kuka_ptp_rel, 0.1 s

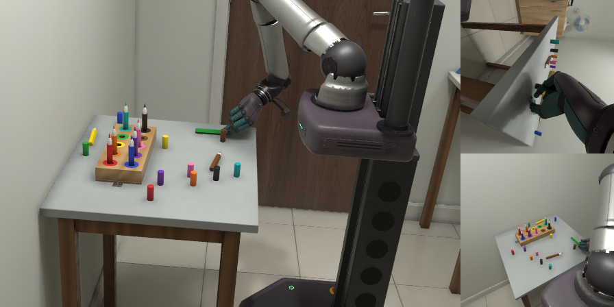R joints 48 67 -26 105 -103 -86 -61, 340 -247 18, 79 2 -62, -3 100 0, 4, tips 15 33 125, 15 62 125, 6 43 75, -10 40 66, -22 39 60. Torso joints 701. Base. Camera 344 1515 790, -1 -90 -44, -100 -3 8

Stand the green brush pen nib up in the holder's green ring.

GRIP(0.0)
SET_thumb({thumb_x 0.0, thumb_y 1.5, thumb_z -0.1})
SET_index({index_x 0.1, index_y -1.1, index_z 0.0})
